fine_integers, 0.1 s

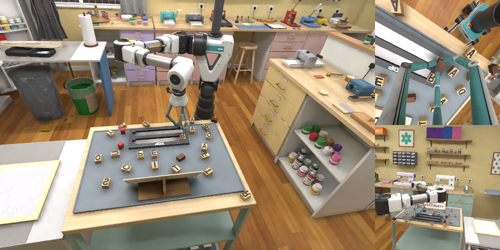R 521 -150 61, -13 0 -99, -27 96 4, 27, tips 0 -8 199, 23 12 200, -22 12 200. Base. Camera 1327 -64 721, -78 -4 -63, -10 99 6
52051,-15048,6149,4204,-29831,-333,2661,0,-838,19863,2292,1155,19960,-2179,1239,19960,0,0,0

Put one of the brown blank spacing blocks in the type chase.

52065,-15073,5429,3827,-29914,-492,1171,0,-481,19759,1377,789,19757,-1372,916,19757,3,-13,2
